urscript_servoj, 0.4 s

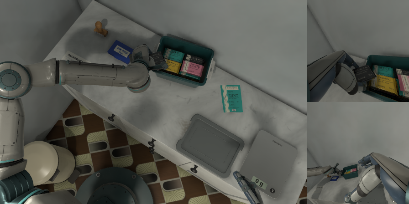R joints 150 107 72 129 99 73 -149, 404 -223 407, 10 83 -54, 99 -3 13, 93, tips 15 -10 122, 21 103 119, 4 105 123, -13 105 119, -28 101 98. L joints 116 37 53 95 36 80 -69, 676 200 140, 40 -16 -90, -51 -86 -7, 23, tips 16 -16 122, 14 -75 123, 7 -32 72, -8 -29 66, -17 -31 58. Torso joints 765. Camera 341 -68 1010, 22 17 -96, 62 -78 0
servoj([2.6095, 1.8686, 1.2483, 2.2567, 1.7210, 1.2754, -2.6043]) # right
rq_move(0) # right
set_thumb([0.015, -0.010, 0.122]) # right
set_index([0.021, 0.103, 0.119]) # right
set_middle([0.004, 0.105, 0.123]) # right
set_ring([-0.013, 0.105, 0.119]) # right
set_little([-0.028, 0.101, 0.098]) # right
servoj([2.0273, 0.6474, 0.9245, 1.6587, 0.6242, 1.4047, -1.1956]) # left
rq_move(191) # left
set_thumb([0.016, -0.016, 0.122]) # left
set_index([0.014, -0.075, 0.123]) # left
set_middle([0.007, -0.032, 0.072]) # left
set_ring([-0.008, -0.029, 0.066]) # left
set_little([-0.017, -0.031, 0.058]) # left
set_torso([0.765])

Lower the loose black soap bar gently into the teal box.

servoj([2.6091, 1.8695, 1.2478, 2.2574, 1.7209, 1.2748, -2.6048]) # right
servoj([1.9492, 0.6681, 0.9965, 1.5209, 0.8167, 1.0396, -1.5573]) # left
rq_move(232) # left
set_thumb([0.017, -0.031, 0.119]) # left
set_index([0.016, -0.061, 0.121]) # left
set_middle([0.007, -0.032, 0.071]) # left
set_ring([-0.008, -0.029, 0.063]) # left
set_little([-0.016, -0.031, 0.057]) # left
